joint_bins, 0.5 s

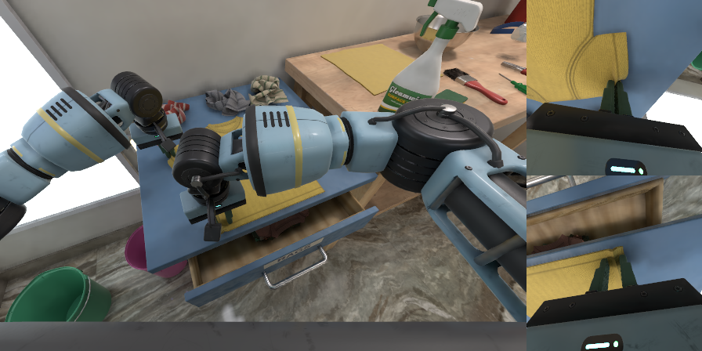R joints 117 -2 -97 92 -94 83 -110, 415 94 135, 0 0 -100, -41 91 0, 20. L joints 98 36 -64 82 59 -93 63, 630 273 137, 18 8 -98, -42 91 0, 3. Torso joints 353. Base. Head 0 52. Camera 207 0 568, 62 0 -79, 0 -100 0

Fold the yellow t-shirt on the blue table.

128 127 128 127 128 128 128 35 128 128 128 128 128 128 128 0 128 128 128 128 128 128
